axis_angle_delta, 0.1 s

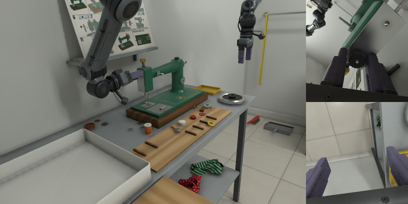R 158 -365 181, 0 0 -100, 0 100 0, 94. L 385 275 213, 1 -100 1, 90 1 -44, 34. Base. Camera -324 903 449, 66 -66 -36, -73 -68 -7

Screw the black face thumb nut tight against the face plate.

right position: 0.0 0.0 0.0
left position: 0.1 -0.1 0.0; rotation: -0.01 1.00 0.00 25.0
base: 0.0 0.0 0.0
